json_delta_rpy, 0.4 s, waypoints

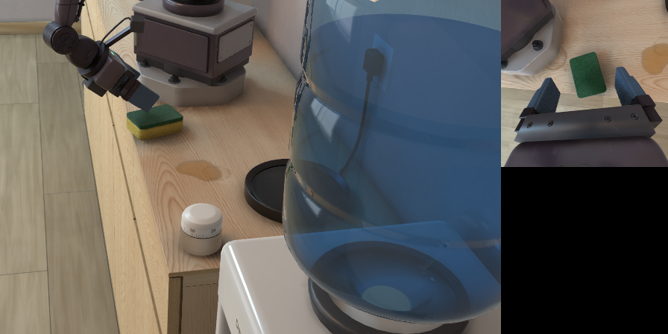R 246 46 90, -64 42 -64, 54 84 0, 92. Camera 1245 806 688, -76 -39 -52, -50 86 8

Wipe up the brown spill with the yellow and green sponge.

{"arm": {"position": {"x": -26.4, "y": 17.8, "z": -42.8}, "grip": 0.92}}
